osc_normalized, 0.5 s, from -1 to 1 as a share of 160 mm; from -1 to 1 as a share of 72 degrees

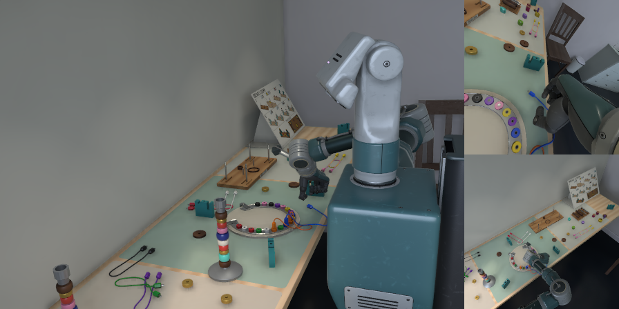R 303 -640 58, 14 -5 -99, -37 -93 0, 10, tips 17 29 107, 17 65 108, 6 43 74, -10 40 66, -21 39 59. Base. Camera -5 764 699, 36 -88 -32, -93 -36 -6

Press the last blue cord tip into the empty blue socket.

[-0.030, -0.121, -0.139, -0.049, -0.101, -0.160, 0.78, 0.000, 0.000, 0.000, 0.000, 0.000, 0.000, 0.000, 0.000, 0.000, 0.000, 0.000, 0.000, 0.000, 0.000, 0.000, 0.000, 0.000, 0.000]
